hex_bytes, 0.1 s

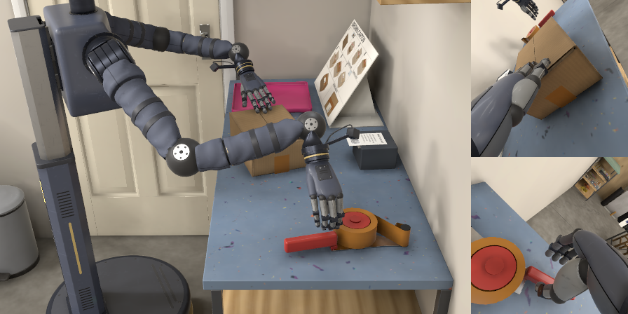R 198 795 1120, 4 100 1, 19 0 -98, 46, tips 15 16 124, 21 78 126, 4 77 126, -12 78 122, -28 80 109. L 31 821 1798, 15 97 -18, -27 22 94, 30, tips 56 -104 74, 27 -144 97, 4 -154 102, -18 -145 98, -40 -124 85. Base. Camera 889, -2 49 87, 100 4 0

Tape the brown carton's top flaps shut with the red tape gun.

7FF80380B80080080083B800800800800800800800800800800800800800800800800800800800800800D9E800800800800800800800800800800800800800800800800800800
